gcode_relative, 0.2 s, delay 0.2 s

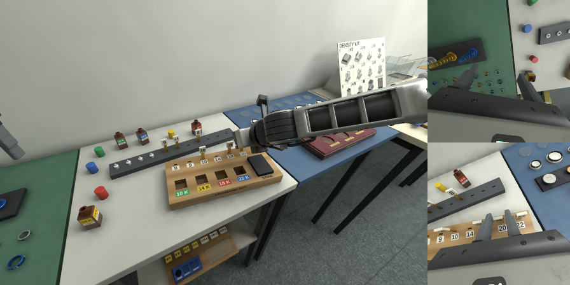R 553 -113 899, 70 18 -70, 25 -97 1, 27. L 403 438 1002, 0 0 -100, 0 -100 0, 85. Base. Camera 126 -4 1240, 78 -3 -63, -4 -100 0

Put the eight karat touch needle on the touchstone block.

T1 G91 G1 X7.3 Y14.9 Z22.4 A0.1 B-0.1 C1.0 S27.1
